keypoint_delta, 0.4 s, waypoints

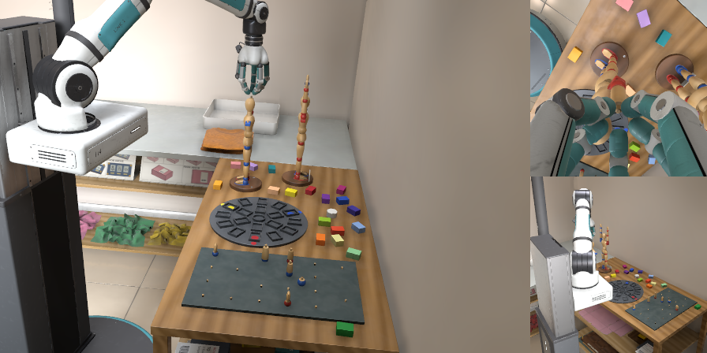R -16 450 1689, 1 100 -1, 92 -2 -39, 20, tips 0 -18 146, 17 -5 146, 11 14 146, -11 15 146, -17 -6 146. Base. Camera 790, 3 41 91, 100 -6 0

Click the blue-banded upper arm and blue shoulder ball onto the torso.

R513476443496500502504500498t500500500i500500500m500500500r500500500l500500500 B500500500
